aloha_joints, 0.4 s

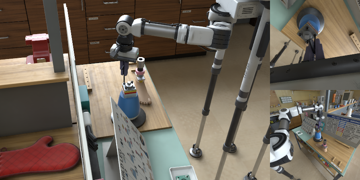R joints -65 110 89 89 -110 -91 -86, 756 170 1070, 1 -1 -100, 88 -48 1, 4. Torso joints 667. Base. Camera 988 1281 1865, -19 -76 -62, -97 23 3
[-1.137, 1.924, 1.548, 1.560, -1.926, -1.586, -1.500, 0.04, 0.667, 0.000, 0.000, 0.000]

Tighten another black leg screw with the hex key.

[-1.141, 1.928, 1.556, 1.567, -1.931, -1.573, -2.384, 0.00, 0.667, 0.000, 0.000, 0.000]
